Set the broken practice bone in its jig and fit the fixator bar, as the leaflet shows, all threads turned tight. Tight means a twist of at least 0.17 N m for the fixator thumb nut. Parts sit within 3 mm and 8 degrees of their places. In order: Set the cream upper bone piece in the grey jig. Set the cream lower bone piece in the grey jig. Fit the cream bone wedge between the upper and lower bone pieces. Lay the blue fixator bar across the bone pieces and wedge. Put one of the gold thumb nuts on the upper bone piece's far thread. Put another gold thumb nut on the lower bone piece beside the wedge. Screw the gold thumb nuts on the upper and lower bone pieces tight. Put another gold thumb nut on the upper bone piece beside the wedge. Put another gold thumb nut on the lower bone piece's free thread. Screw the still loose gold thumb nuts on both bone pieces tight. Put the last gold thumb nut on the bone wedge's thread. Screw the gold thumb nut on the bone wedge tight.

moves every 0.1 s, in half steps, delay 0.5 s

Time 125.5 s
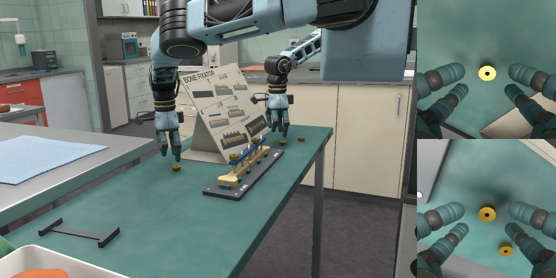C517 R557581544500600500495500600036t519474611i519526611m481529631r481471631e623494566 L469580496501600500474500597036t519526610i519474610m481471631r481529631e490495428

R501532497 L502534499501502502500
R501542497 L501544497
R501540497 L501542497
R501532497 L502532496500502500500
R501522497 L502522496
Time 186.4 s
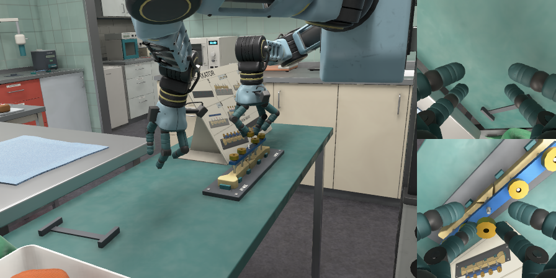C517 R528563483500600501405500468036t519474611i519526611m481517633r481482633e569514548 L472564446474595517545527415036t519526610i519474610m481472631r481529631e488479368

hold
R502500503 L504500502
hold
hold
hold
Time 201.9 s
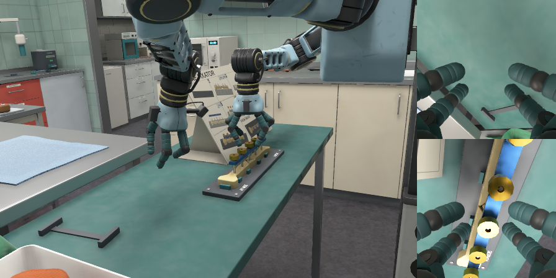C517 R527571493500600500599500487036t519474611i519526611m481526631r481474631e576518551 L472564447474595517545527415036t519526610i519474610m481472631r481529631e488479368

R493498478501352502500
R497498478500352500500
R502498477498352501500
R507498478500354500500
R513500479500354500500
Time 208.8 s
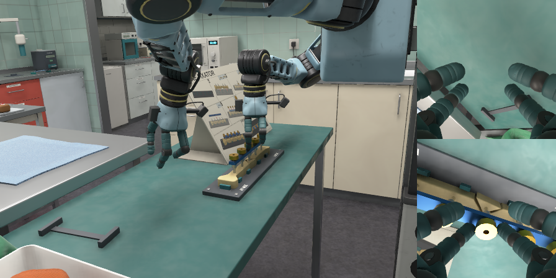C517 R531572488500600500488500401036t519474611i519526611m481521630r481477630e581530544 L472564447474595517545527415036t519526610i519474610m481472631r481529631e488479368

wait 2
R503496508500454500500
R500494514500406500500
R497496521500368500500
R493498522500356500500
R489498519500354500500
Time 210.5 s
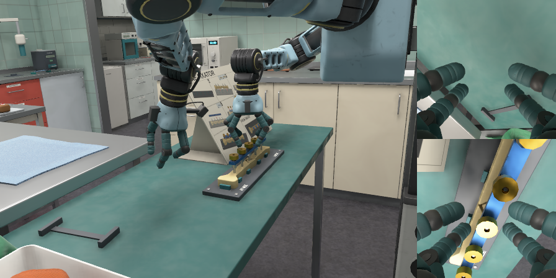C517 R526572493500600500600500498036t519474611i519526611m481526631r481474631e575516551 L472564447474595517545527415036t519526610i519474610m481472631r481529631e488479368

R497498478500354500500
R503498476500354500500
R507500478500352500500
R511500481498352501500
R517500482500352500500
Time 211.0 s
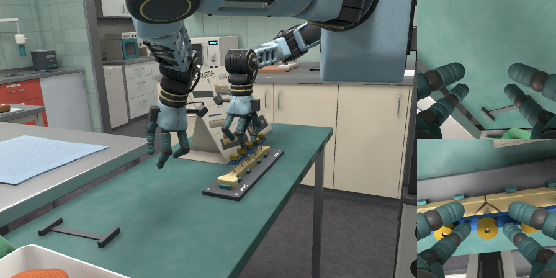C517 R522572491500600500550500586036t519474611i519526611m481526631r481474631e569510551 L472564447474595517545527415036t519526610i519474610m481472631r481529631e488479368

R520498487500352500500
R524498489500352500500
R524498493499354498500
R525500498499354498500
R524500503500354500500
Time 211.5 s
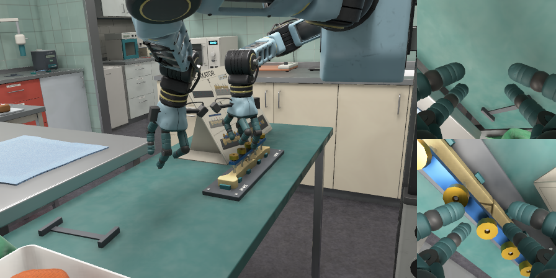C517 R522572486500600501450499586036t519474611i519526611m481526631r481474631e564505549 L472564447474595517545527415036t519526610i519474610m481472631r481529631e488479368

R524504508500360500500
R519502507500400500500
R511502505500444500500
hold
hold
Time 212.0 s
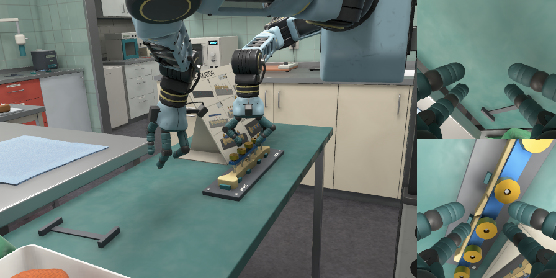C517 R526572484500600500400500499036t519474611i519526611m481526631r481474631e562500549 L472564447474595517545527415036t519526610i519474610m481472631r481529631e488479368

hold
hold
Rm500491502r500510501
Rm500482494r500519494
Rm500481494r500519494
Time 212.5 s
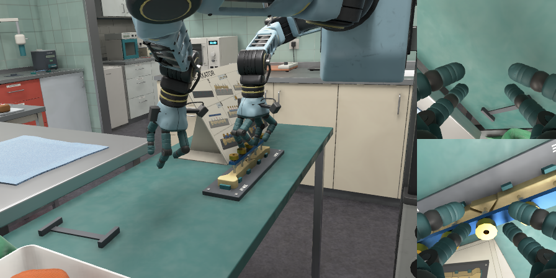C517 R529572485499600500422499438036t519474611i519526611m481526631r481474631e562496550 L472564447474595517545527415036t519526610i519474610m481472631r481529631e488479368

Rm500482493r500518493
Rm500482493r500518493
hold
hold
hold
Rr500518492
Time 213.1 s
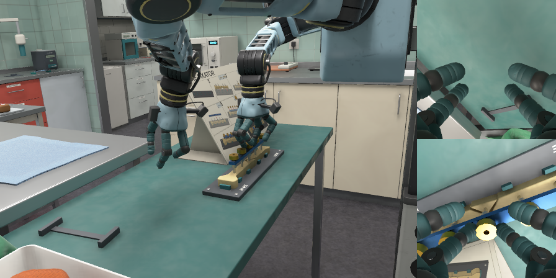C517 R529572485500600500422500438036t519474611i519526611m481517630r481483630e563496550 L472564447474595517545527415036t519526610i519474610m481472631r481529631e488479368

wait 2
R495498496500548500500
R488498493500594500500
R483498492500632500500
R481498496500644500500
R479498502500648500500
R480498506500648500500
R481498511501648502500
R484498516501648502500
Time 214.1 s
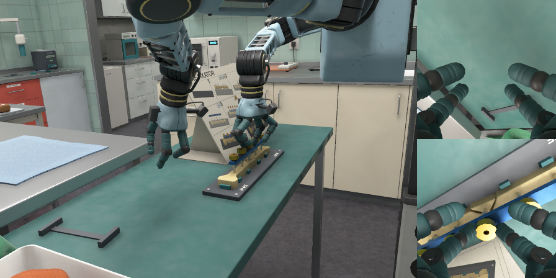C517 R528572484500600500411500455036t519474611i519526611m481517630r481483630e562498550 L472564447474595517545527415036t519526610i519474610m481472631r481529631e488479368

R488498518501648502500
R492498520500646500500
R497498521500646500500
R501498523500646500500
R507498522500648500500
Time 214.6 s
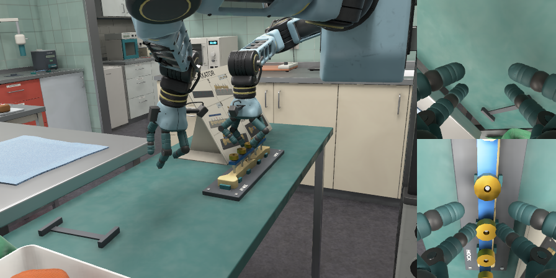C517 R524572485500600500416500555036t519474611i519526611m481517630r481483630e563503549 L472564447474595517545527415036t519526610i519474610m481472631r481529631e488479368

R512498521500648500500
R515498519500648500500
R517498515500648500500
R521498510500648500500
R523498506500648500500
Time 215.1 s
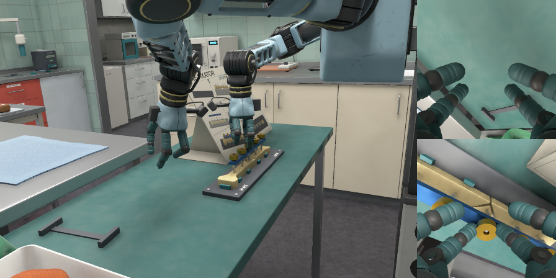C517 R522572489500600500506500600036t519474611i519526611m481517630r481483630e567508550 L472564447474595517545527415036t519526610i519474610m481472631r481529631e488479368

R526498502500648500500
R525498498500648500500
R523498492500648500500
R521498488499648498500
R518498483499648498500
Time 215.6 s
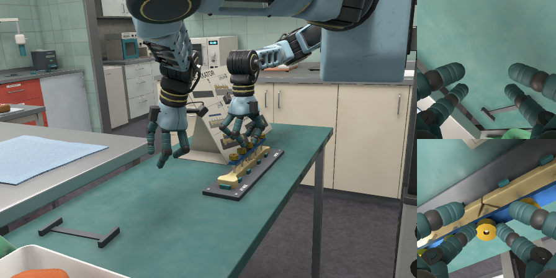C517 R524572493500600499590500543036t519474611i519526611m481517630r481483630e573514552 L472564447474595517545527415036t519526610i519474610m481472631r481529631e488479368

R515498480500646500500
R512498478500646500500
R509498477500640500500
R506498484500602500500
R503498491500556500500
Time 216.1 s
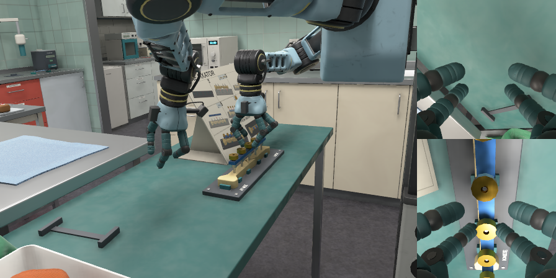C517 R529572492500600500582500443036t519474611i519526611m481517630r481483630e579521550 L472564447474595517545527415036t519526610i519474610m481472631r481529631e488479368

hold
hold
hold
hold
Rm500511500r500489500
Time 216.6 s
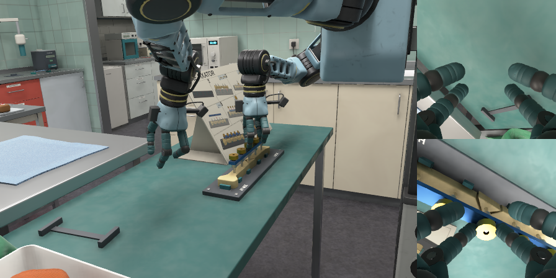C517 R531572488500600500496500400036t519474611i519526611m481517630r481483630e582530544 L472564447474595517545527415036t519526610i519474610m481472631r481529631e488479368

Rm500510499
Rr500489499
Rm500508500r500493500
Rm500502501r500499500
Rm500500502r500502501
Rr500503501
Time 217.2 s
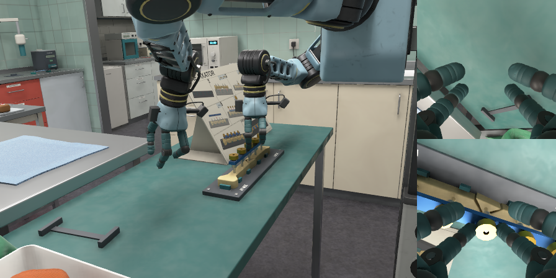C517 R531572488500600500488500401036t519474611i519526611m481519630r481480630e582531543 L472564447474595517545527415036t519526610i519474610m481472631r481529631e488479368

Rm500498501
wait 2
R501498509500452500500
R501496516500402500500
R496496522500362500500
R493496522500350500500
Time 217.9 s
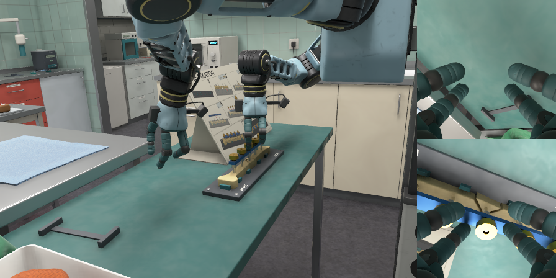C517 R531572488500600500488500401036t519474611i519526611m481526631r481474631e582531543 L472564447474595517545527415036t519526610i519474610m481472631r481529631e488479368

R487498521500348500500
R485498517500348500500
R482498512500348500500
R480498509500346500500
R479498502500346500500
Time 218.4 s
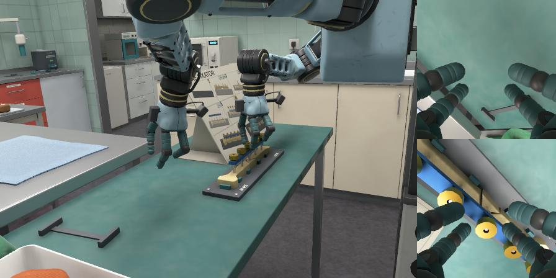C517 R530572490500600500540500408036t519474611i519526611m481525631r481474631e581527547 L472564447474595517545527415036t519526610i519474610m481472631r481529631e488479368

R478498496500346500500
R481498489498348501500
R481500486498348501500
R486500483498346501500
R489498481499346503500
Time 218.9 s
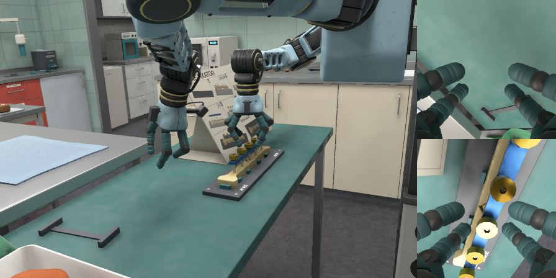C517 R526572493500600500600500494036t519474611i519526611m481525631r481474631e576518551 L472564447474595517545527415036t519526610i519474610m481472631r481529631e488479368

R494498477499346503500
R500498476501348502500
R506500477500348500500
R512498478500348500500
R515498480500346500500
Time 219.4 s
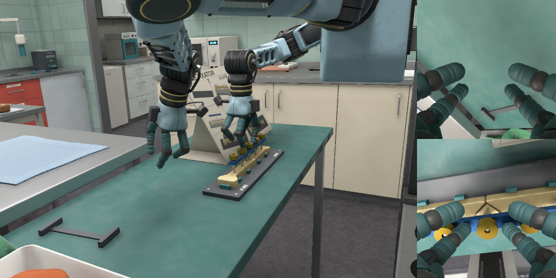C517 R522572491500600500551500586036t519474611i519526611m481525631r481474631e570511551 L472564447474595517545527415036t519526610i519474610m481472631r481529631e488479368

R520498484500346500500
R524500489500346500500
R524500493500348500500
R525500498500348500500
R524502500500356500500
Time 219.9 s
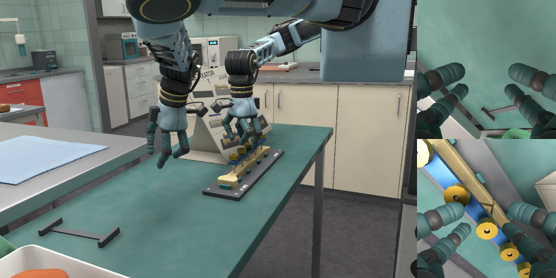C517 R522572486500600500447500585036t519474611i519526611m481525631r481474631e564506549 L472564447474595517545527415036t519526610i519474610m481472631r481529631e488479368

R519502504500396500500
R511502502499442498500
hold
R503500501
hold
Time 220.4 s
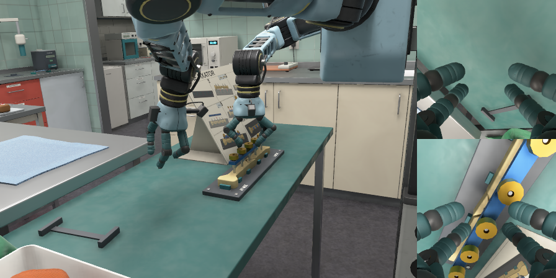C517 R527572484499600500400499491036t519474611i519526611m481525631r481474631e562500549 L472564447474595517545527415036t519526610i519474610m481472631r481529631e488479368

hold
Rm500491502r500509501
Rm500482494r500519494
Rm500481494r500519494
Rm500482493r500518493
Rm500482493r500518493
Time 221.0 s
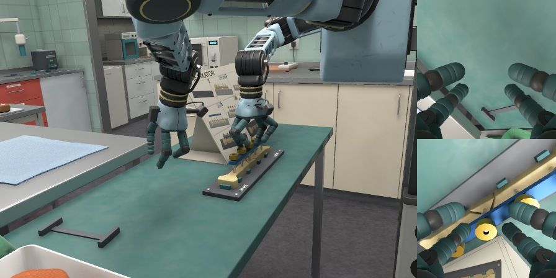C517 R528572484500600499410500457036t519474611i519526611m481525631r481474631e562498550 L472564447474595517545527415036t519526610i519474610m481472631r481529631e488479368

hold
hold
hold
hold
R494498499501548502500
